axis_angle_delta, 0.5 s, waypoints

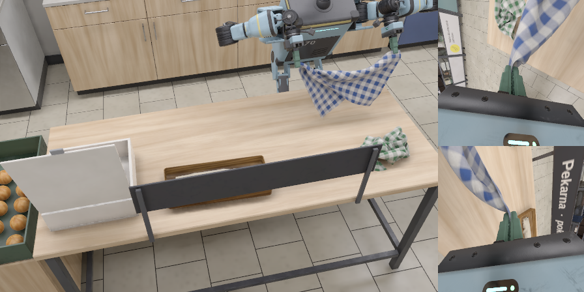R 503 -254 310, 67 0 -74, 74 0 67, 2. L 504 212 308, 66 0 -75, -75 1 -66, 2. Base. Camera 1960 -868 1386, -69 11 -71, 20 98 -3

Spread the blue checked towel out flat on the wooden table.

right position: 0.0 0.0 0.0; rotation: 0.36 -0.93 0.09 0.1; gripper: 0.0
left position: 0.0 0.0 0.0; rotation: 0.42 -0.90 0.12 0.1; gripper: 0.0
base: 0.0 -7.3 0.0
